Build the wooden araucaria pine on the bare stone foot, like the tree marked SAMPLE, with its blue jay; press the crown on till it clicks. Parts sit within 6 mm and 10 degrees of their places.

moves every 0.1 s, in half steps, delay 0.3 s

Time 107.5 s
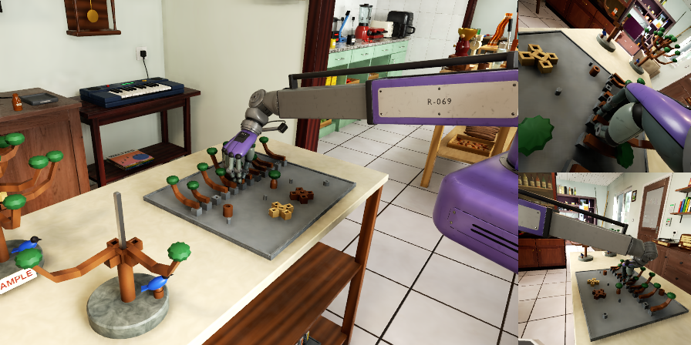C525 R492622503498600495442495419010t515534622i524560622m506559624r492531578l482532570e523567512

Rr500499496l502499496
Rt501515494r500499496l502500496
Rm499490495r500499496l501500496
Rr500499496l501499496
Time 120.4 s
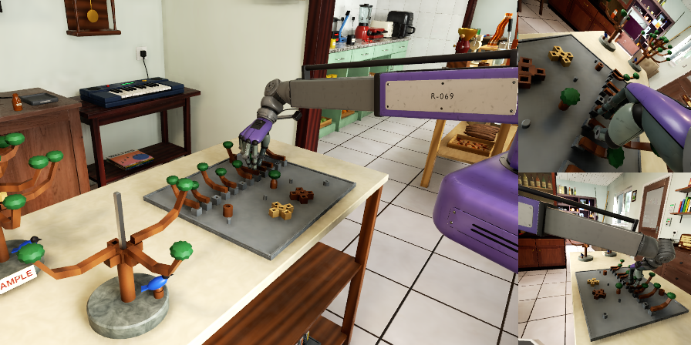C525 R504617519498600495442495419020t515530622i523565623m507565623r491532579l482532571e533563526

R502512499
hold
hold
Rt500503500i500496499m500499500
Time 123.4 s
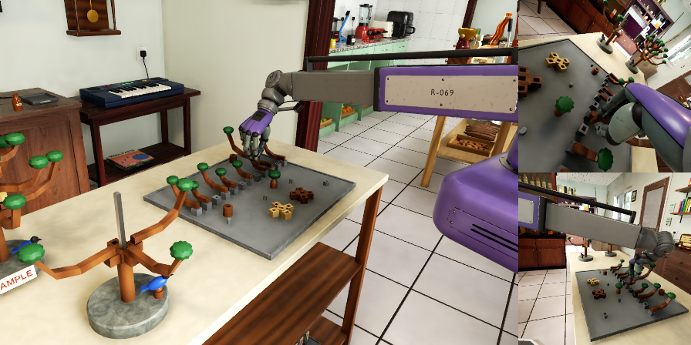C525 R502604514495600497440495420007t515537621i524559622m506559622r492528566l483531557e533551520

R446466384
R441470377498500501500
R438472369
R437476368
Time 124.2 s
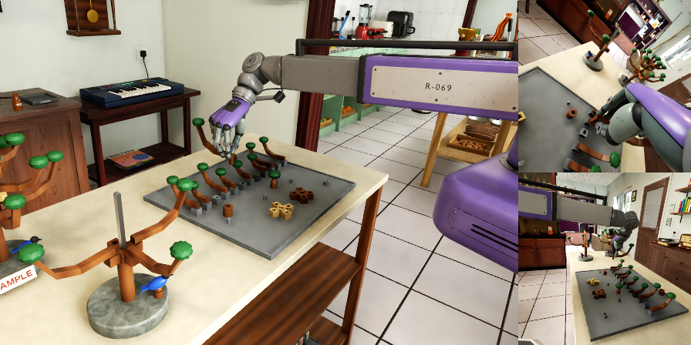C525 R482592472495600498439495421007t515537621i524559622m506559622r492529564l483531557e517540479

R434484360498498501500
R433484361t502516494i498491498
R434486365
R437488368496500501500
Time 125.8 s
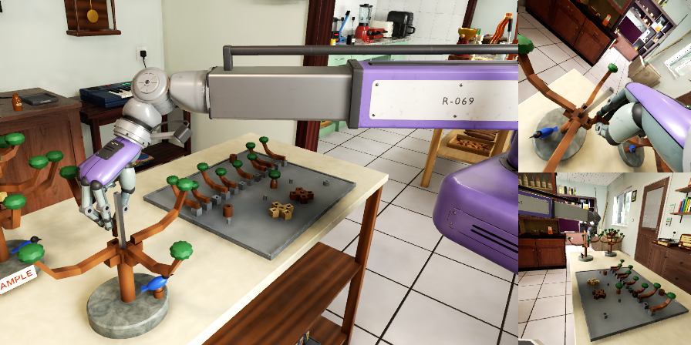C525 R442589387497600495440494420007t514536622i524558622m506559622r492529564l483531557e482539412

hold
hold
R501498502
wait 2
R503498501
hold
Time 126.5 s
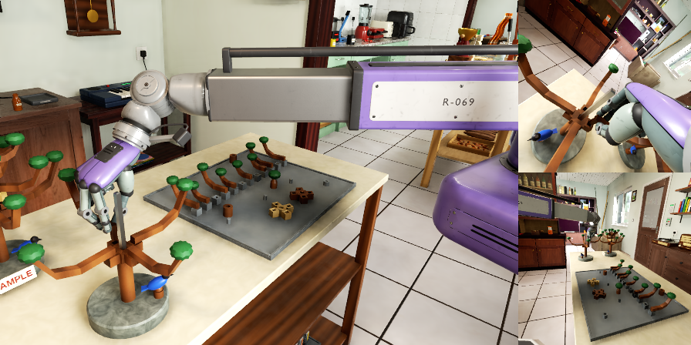C525 R441590387497600494440494420007t514536622i524558622m506559622r492529564l483531557e482539412

hold
R503498501502500499500
R502502499504504499500
R502504499504506499500
R502508499
R502508499
R502510499
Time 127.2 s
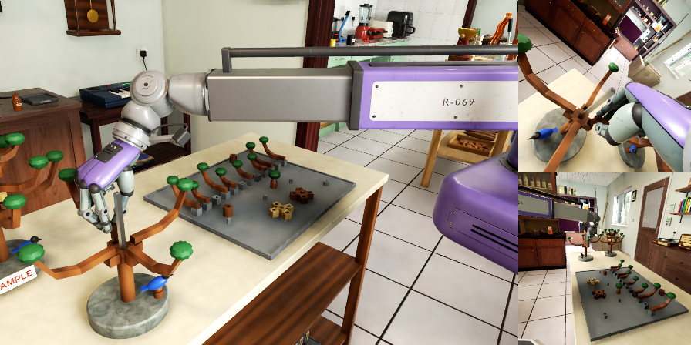C525 R442590387498600496439495421007t514536622i524558622m506559622r492529564l483531557e482539411

R503508501
R503508501
R503508501
R502508499
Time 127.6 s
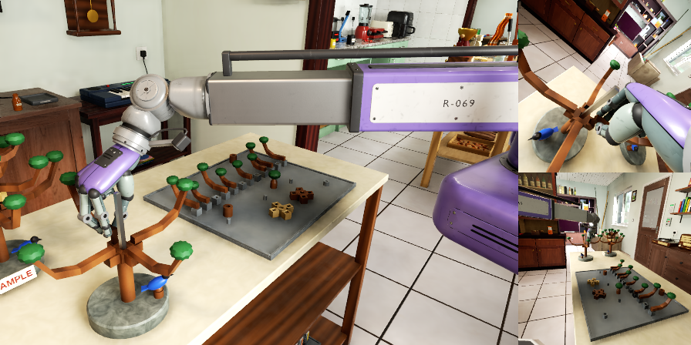C525 R441592387498600496438496422007t514536622i524558622m506559622r492529564l483531557e482541411

R502508499
R502508499
R503508501
hold
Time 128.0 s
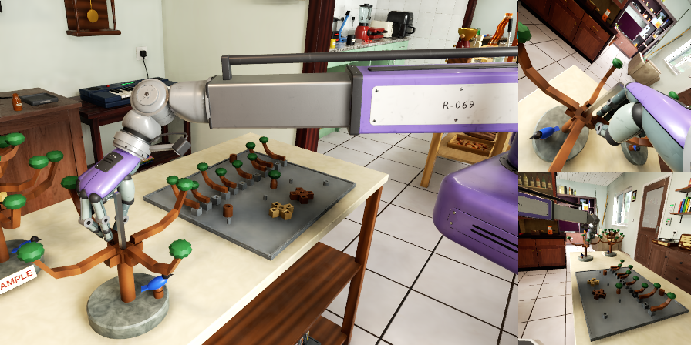C525 R441594387498600496438496422007t514536622i524558622m506559622r492529564l483531557e482543411

hold
hold
hold
Rt502509497i499496499m500496498r500500499l500501500
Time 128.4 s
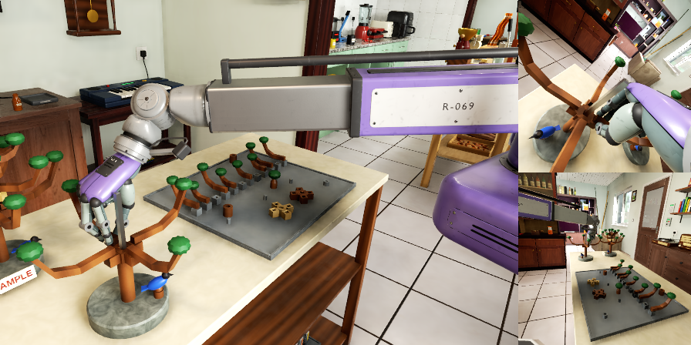C525 R442596387498600496438496422007t514536622i524558622m506559622r492529564l483531557e482544411

Rt500501500i501500500m500501500r500500499l500500499
Rt500499500i500501500r499500500l500500501
R502498499r500500501l500500501
Rt500499500i499501500m500501500r500500501
Rt500499500r500500499
Rt500495500i500505501m500505500r500501500
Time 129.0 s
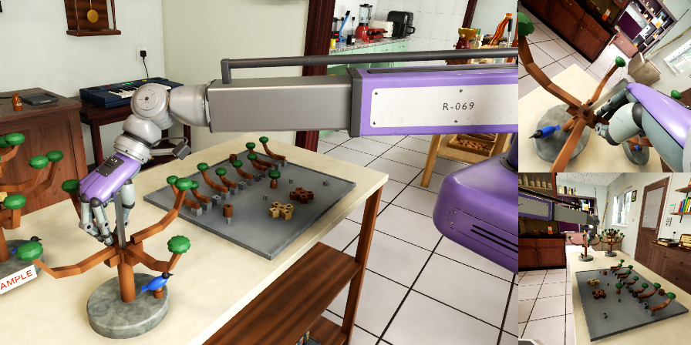C525 R442596387498600496438496422010t514535622i524559622m506560623r492529565l483531557e482544411

Ri500505501r499501506l500499505
Rm500503500r499501507l500500509
Rt501499500r499500504l500500506
Rr500501503l500502508
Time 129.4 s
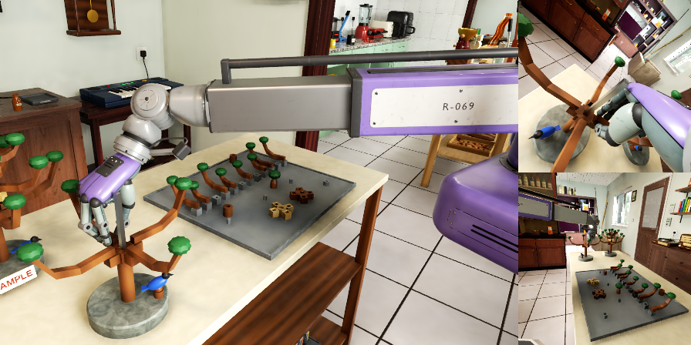C525 R442596387498600496438496422016t514532622i523562623m506563623r492529565l483531557e482544411

Rr500501503
R503496501l500501506
R503492501r500501503
R503484501r500500502l500501502
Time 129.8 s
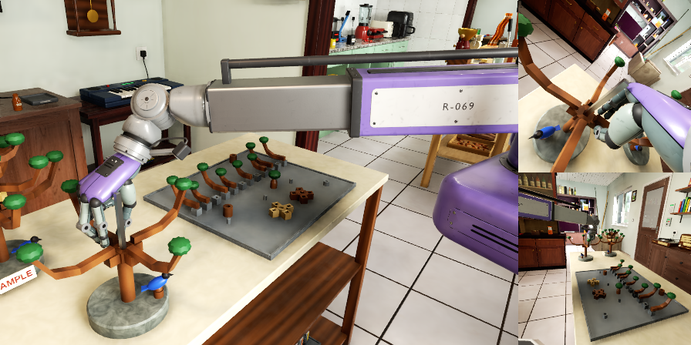C525 R442596387498600496438496422020t515530622i523565623m506565623r492530573l482531565e482544411

R502476499r500500502l500501502
R500468500
R500460500
R500460500
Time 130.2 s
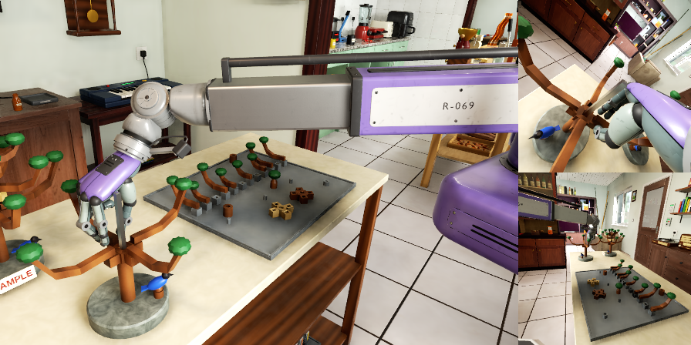C525 R442593387498600497438496422020t515530622i523565623m506565623r492531577l482532570e482542411

R503468501
R504482500
R504490500
hold
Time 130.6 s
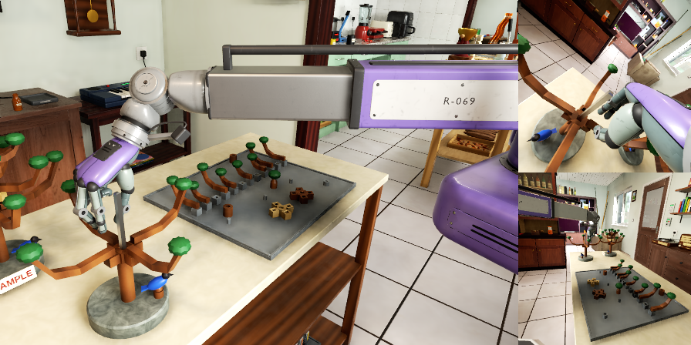C525 R441587387498600497438496422020t515530622i523565623m506565623r492531578l482532570e482536411

hold
R503498501
hold
Rt500496501i500506501m500497499
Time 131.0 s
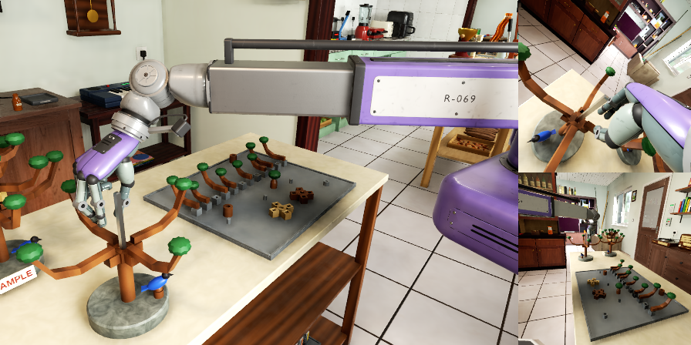C525 R442586387498600496438496422020t515530622i523565623m506565623r492531578l482532570e482535411

Rt500484502i498519500m499490495
Rt500471502i498531498m499480481
Rt501468499i495532495m499479475
Rt501476498i495522495m501484476
Rt500485497i494510496m501491484
Rm501495492
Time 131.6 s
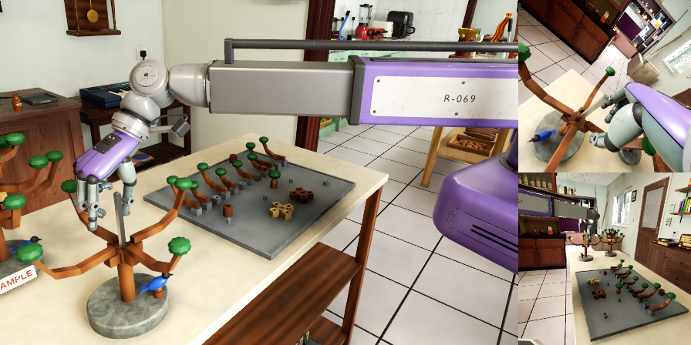C525 R442586387498600496438496422049t515505625i521593622m505546607r492531578l482532570e482535411

Rm500497493
R503498503t500501500i500499501m500498495
R504498518497502499500t500506500i500496502
R508500538494506496500t500509500i500493502
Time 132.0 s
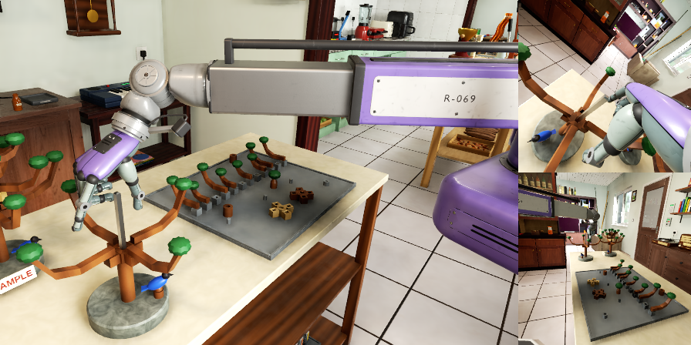C525 R442586387498600496438496422064t515491622i515603618m506537591r492531578l482532570e482535411

R516504565491512493500t500511500i500491503
R524510587488518492500t500511500i500491502
R540520605486522490500t500511500
R550530616483526489500t500511500i500493501
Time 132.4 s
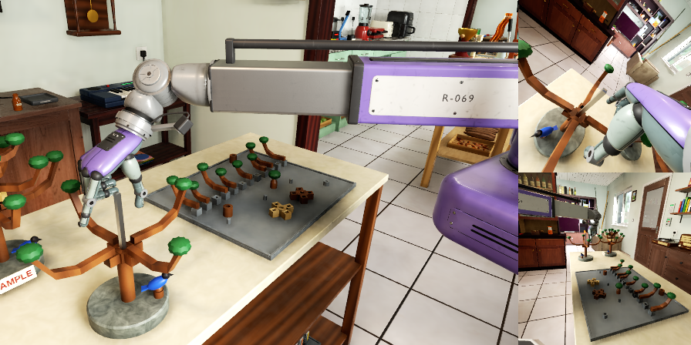C525 R443586393500600493435495424052t515499622i515596621m506536587r492531578l482532570e483536417

R562540620484528487500t500508500i500493501
R569546621484530487500t500506500i500491501
R577552620484532487500t500504500i500490501
R582552621484534487500t500504500i500491500
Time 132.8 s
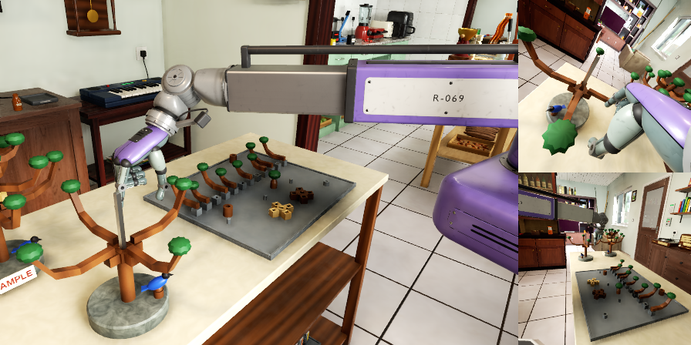C525 R451592414505598482423492437035t515512622i516588622m506536587r492531578l482532570e492542437

R585554618486534486500t500504500
R584556614487532488500t500505500i499496500
R579554607489530487500t500501500i499499500
R574552600489528489500t500500499i500494500m500500499r500500499l501500500
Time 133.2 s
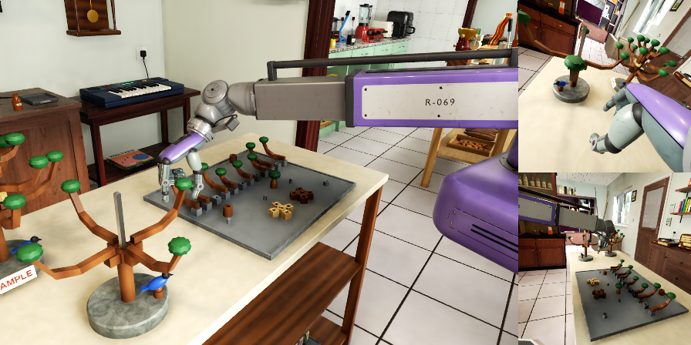C525 R469603440508595469409494459024t515517622i516576623m506536587r492531578l482532570e508552457

R567548588489526489500t500496500i500499500m500501500r499500500
R558540574493522492500t499500500i500497500l500500501
R542532555495516493500t500504500l500500501
R527522537496510495500
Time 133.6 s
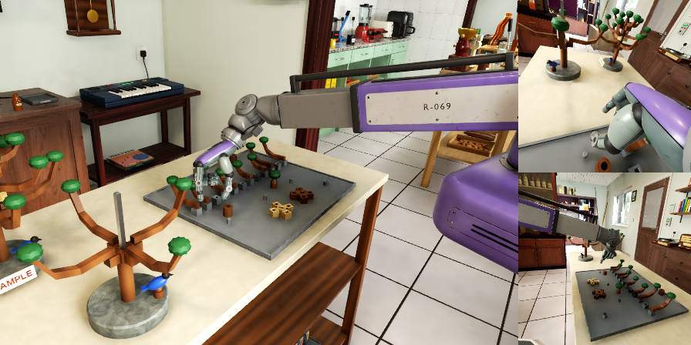C525 R481612457508591460403497475021t515518622i515573623m506536586r492531578l482532570e523562473

R513512518i500496500m500499500r500500499l501500500
R507502508500502500500t501510498i501489499m500498497r501499496l501500498
R503498501t500499500i499500500m500499500r500500499l501500500
Rt500500501i500504500
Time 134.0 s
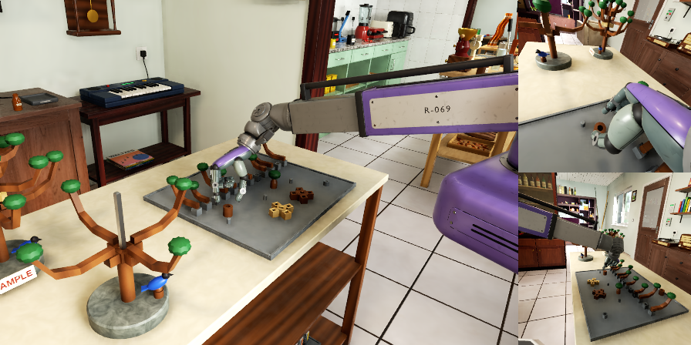C525 R486617465508590456402500483018t515521622i515572623m506537587r491531578l481532571e528567479

Rm500501501
Rr500500501
R502498499
R502504499
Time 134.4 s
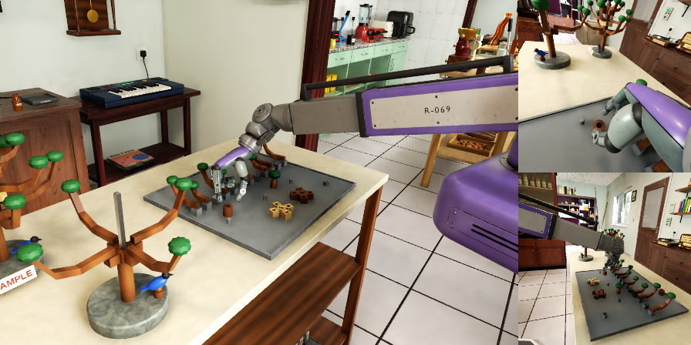C525 R486617465507590457401500483016t515523622i516572623m506536587r491531578l482532570e528567479

R503512497
R503522497
R504526499
R503522501
R503516501
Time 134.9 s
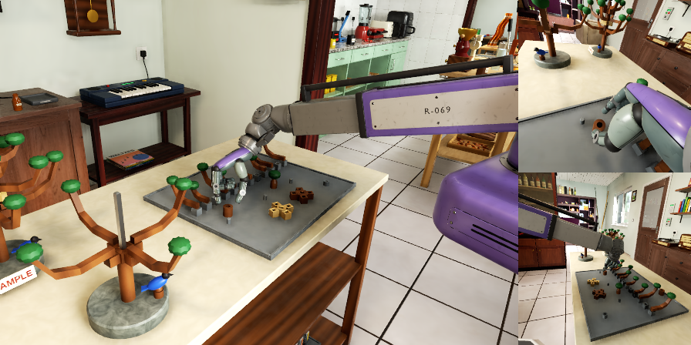C525 R486620464507590457401500483017t515523622i516572623m506536587r491531579l482532570e528569479

hold
hold
hold
R502498499t500505499i500498500
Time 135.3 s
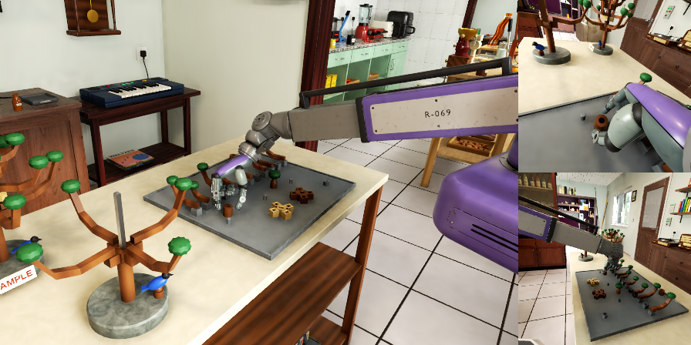C525 R486624464507590457401500483017t515523622i516572623m506536587r491531579l482532570e528572479

Rt500507500i500496500
hold
Rt500505500i500496500
Rt500505500i500496500
Rt500505500i500496500
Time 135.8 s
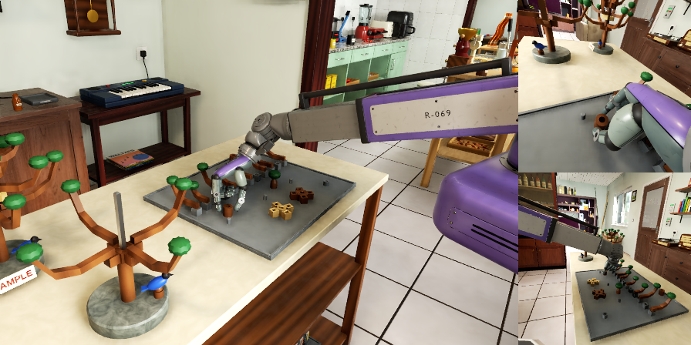C525 R486624464507590457401500483010t515528622i516569623m506536587r491531579l482532570e528572479

Rt500500499i500499500
Rt500506497i500493499m500499499r500500498l501500499
Rt501513495i502486497m500498496r500499496l501500497
Rt502518493i503481495l502499496
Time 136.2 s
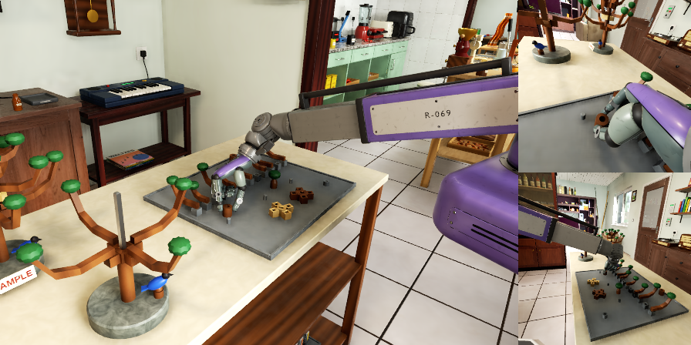C525 R486624464507590457401500483006t515531623i516567623m506536587r491531579l482532570e528572479

Rm500498496r500499496l502499496
Rt502518494i502483496m501498496r500499496l502500496
Rm501498496r500499496l501499496
Rm501499496r500499496l501499496
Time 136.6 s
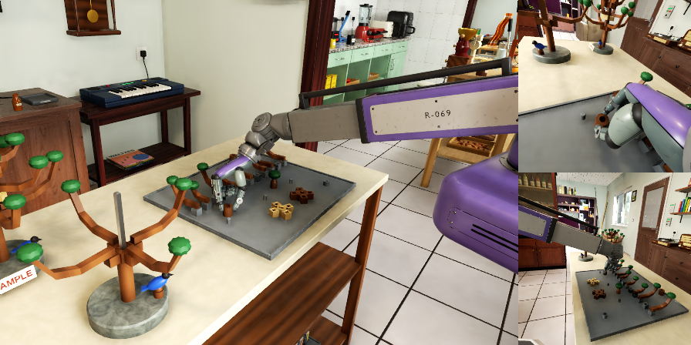C525 R486624464507590457401500483002t515532621i516565623m506534582r491530575l483531566e528572479

Rt503517494m500499496r500499496l501499496
Rt503518493m500499496r500499496
R503494501m500499496r500499496l500500498
R500488500m500499496r500499496l500501498
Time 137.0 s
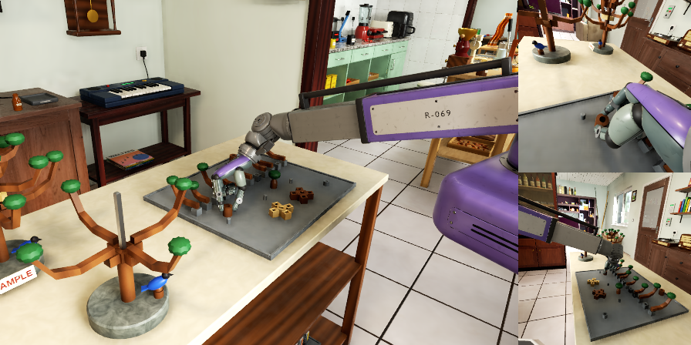C525 R486624464507590457401500483002t514532622i515564623m507533578r492529571l484530561e528572479

R490468491
R476450481m500500497r500500496l500501499
R466434468
R460428457
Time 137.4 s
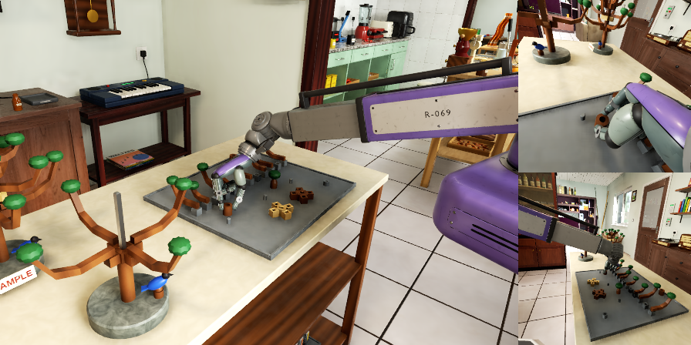C525 R486621464507590457401500483001t515532622i515564623m507532574r492528567l483530558e527570479

R457426443m500501498r500501497l501500500
R454424436501502502500
R454422430
R455422425
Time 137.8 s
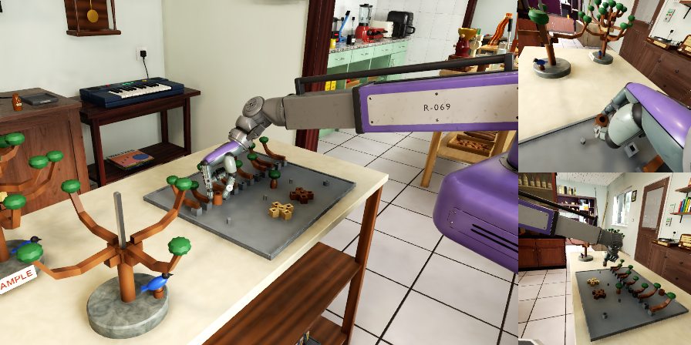C525 R478609456507590457401500483001t515532622i515564623m507532572r492528565l483531557e521559472

R453422421
R453422420
R454422417
R456424416
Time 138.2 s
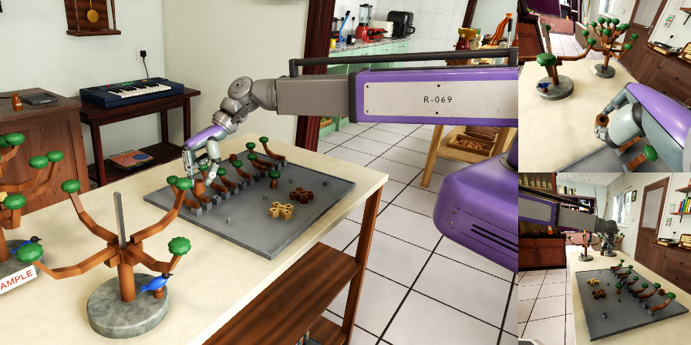C525 R467592440507590458401500484002t515532622i515564623m507533570r492529564l483531557e514546459

R457424414
R460428410
R465432408
R470438409
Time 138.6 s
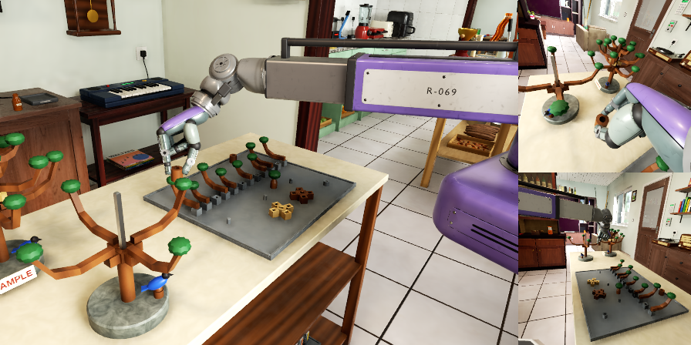C525 R459579426507590458401500484002t515532622i515564623m507533570r492529564l483531557e507534446

R474442409498502501500
R478450408
R483458410
R485468414
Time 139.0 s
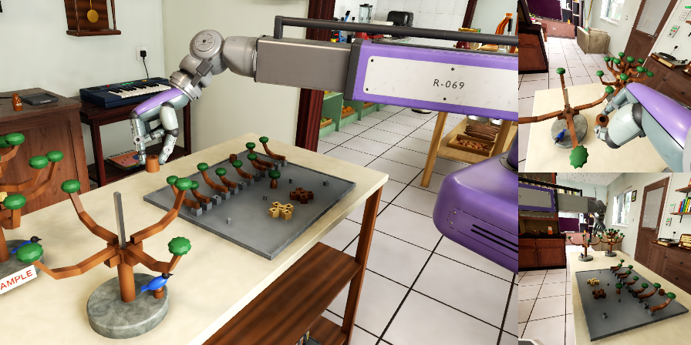C525 R453568408507590458401500484002t515532622i515564623m507533570r492529564l483531557e501524431

R487482421
R488496430
R492510445
R496518461499500498500
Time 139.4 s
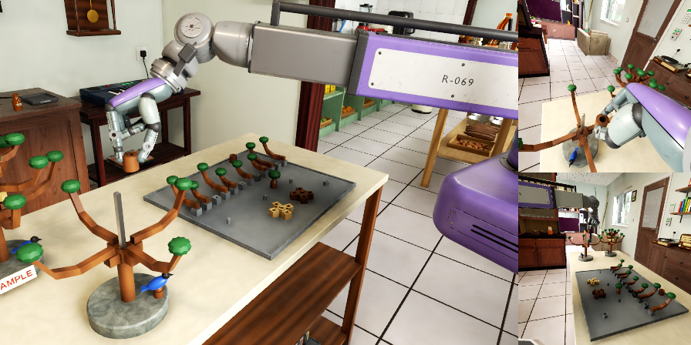C525 R449561390506590458401500484002t515532622i515564623m507533570r492529564l483531557e498519417

R499516481
hold
R502498499
hold
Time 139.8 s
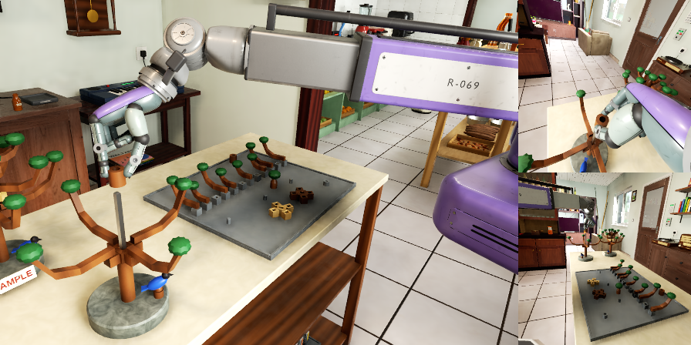C525 R448564383507590457401501485002t515532622i515564623m507533570r492529564l483531557e497521410

hold
R503500501499500503500
R503502501497502503500
R503506501
R503508501
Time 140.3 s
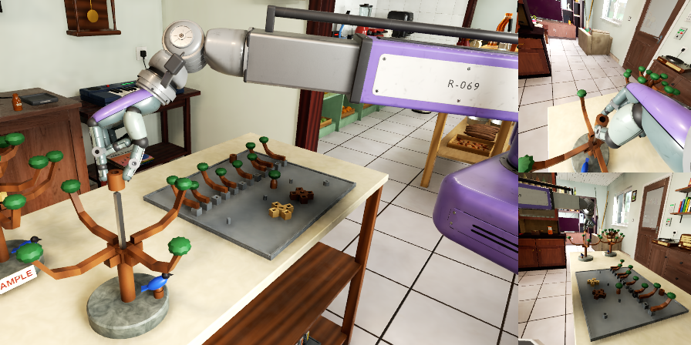C525 R448564383507590457401500485002t515532622i515564623m507533570r492529564l483531557e497522409

R501510502501500502500
R501510502
R503508501
R502506499
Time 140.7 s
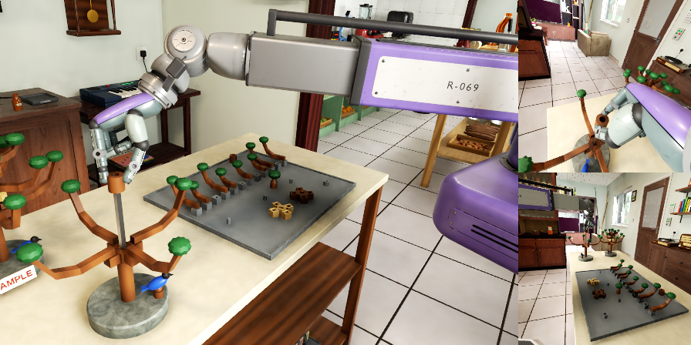C525 R448566383506590456401499485002t515532622i515564623m507533570r492529564l483531557e498524410

R502504499
R502502499
hold
hold
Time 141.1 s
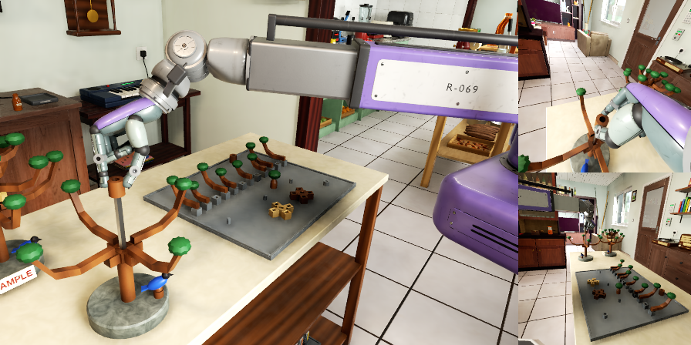C525 R448568383505590456401498485002t515532622i515564623m507533570r492529564l483531557e498525410

R503502501
R503510501
R503528501
R503544501
R503558501
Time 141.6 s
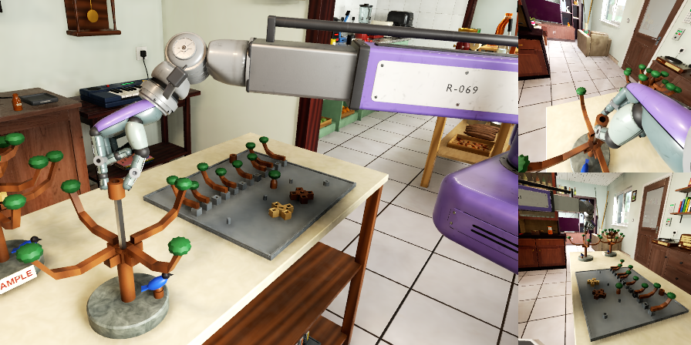C525 R448569383505590456401499485002t515532622i515564623m507533570r492529564l483531557e498526410

R503566501
R503566501
R503562501499500498500
R503552501
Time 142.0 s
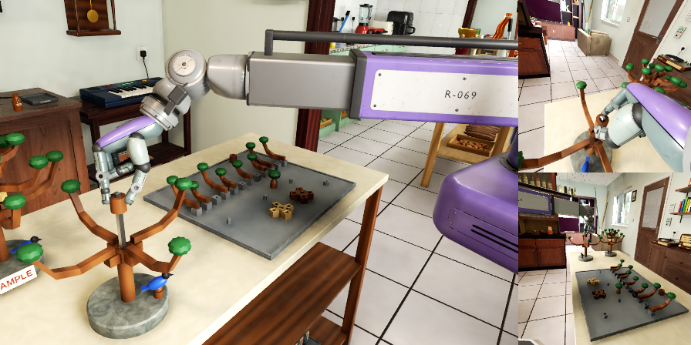C525 R448578383505590456401499485002t515532622i515564623m507533570r492529564l483531557e498535410

R503540501t504518493
R503524501
R503512501t503514495i502488497
Rt500505499i500496500r500500499
